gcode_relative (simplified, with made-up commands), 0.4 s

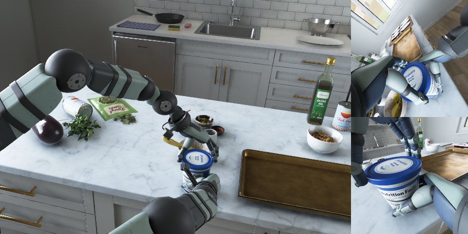R 656 161 35, 0 83 -56, 100 -1 0, 75, tips 12 -7 104, 17 83 106, 3 78 105, -10 76 102. L 651 164 116, -1 -8 -100, -90 44 -3, 81, tips 13 14 101, 18 -90 104, 3 -91 105, -10 -90 102. Camera 170 -467 673, 47 75 -47, 86 -51 4

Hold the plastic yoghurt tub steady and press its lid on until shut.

T1 G91 G1 X0.0 Y0.0 Z0.0 A0.0 B0.0 C0.0 S60.1
T2 G91 G1 X-0.1 Y-0.3 Z-1.6 A-0.3 B-0.7 C0.0 S80.6
T2 M100 (thumb) 0.3 3.4 -1.0
T2 M100 (index) 0.7 -4.1 -2.2
T2 M100 (middle) -0.1 -1.0 0.1
